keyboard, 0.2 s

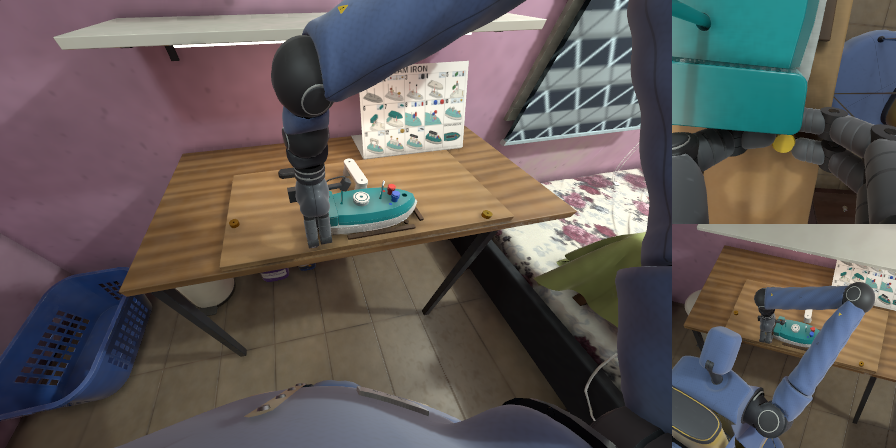R -51 446 368, 0 100 0, 23 0 -97, 11, tips 0 -18 158, 15 12 159, -15 18 160. Base. Head 3 48. Camera 479, 0 75 67, 100 0 0

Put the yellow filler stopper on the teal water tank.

> r7 s1 x11 thumb 0 1 0 middle 0 -1 0
